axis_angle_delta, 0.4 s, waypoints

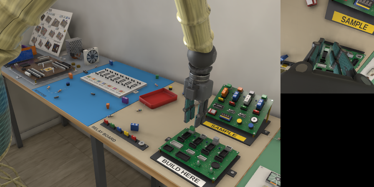R 684 -397 74, 0 0 -100, 10 -99 0, 29. Base. Camera 55 -838 556, 58 67 -46, 76 -65 0

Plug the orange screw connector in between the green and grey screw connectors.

position: -2.0 6.7 2.0; rotation: 0.01 -0.01 -1.00 9.5
base: 0.0 0.0 0.0
